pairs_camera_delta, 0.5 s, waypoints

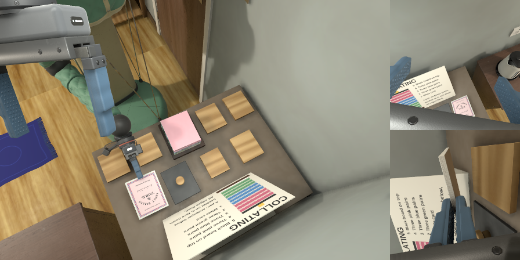R -215 175 955, 38 93 -1, -28 13 95, 5. L -159 -6 289, 9 92 37, -98 2 21, 110. Base. Camera 1859, 2 -38 -93

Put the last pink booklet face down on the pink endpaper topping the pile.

R: position x=+34 y=-89 z=-33 rotation rx=-19.0 ry=-38.7 rz=+1.2 grip=-5 | L: position x=+0 y=+1 z=+0 rotation rx=+0.2 ry=-0.6 rz=+0.2 | base forward=+0 left=+0 turn_left=+0.0
